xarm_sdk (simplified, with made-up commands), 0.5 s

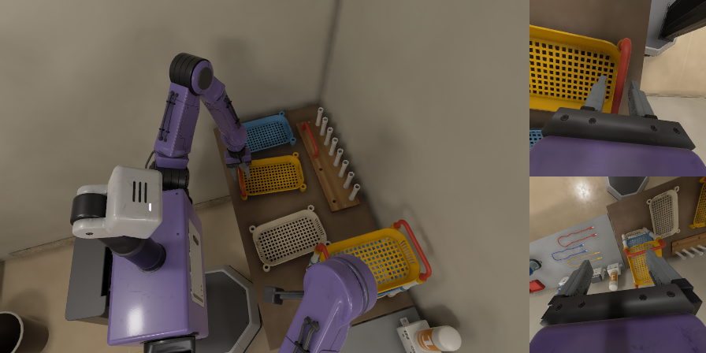R 390 -167 1399, 0 0 -100, 0 100 0, 94. L 267 403 917, 1 -26 -96, -100 0 -1, 41. Base. Camera 292 -225 2051, 5 47 -88, 99 -15 -2
right.set_servo_cartesian([390.1, -166.7, 1398.6, 180.0, 0.1, -179.9])
right.set_gripper_position(850)
left.set_servo_cartesian([267.2, 403.4, 916.6, -179.6, -15.4, -90.0])
left.set_gripper_position(367)
base.move(0.0, 0.0, 0.0)

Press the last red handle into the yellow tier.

right.set_servo_cartesian([390.0, -166.7, 1398.4, 179.9, 0.0, -179.9])
left.set_servo_cartesian([268.7, 411.9, 944.0, -179.5, -15.3, -90.0])
base.move(-0.1, 0.0, 0.0)
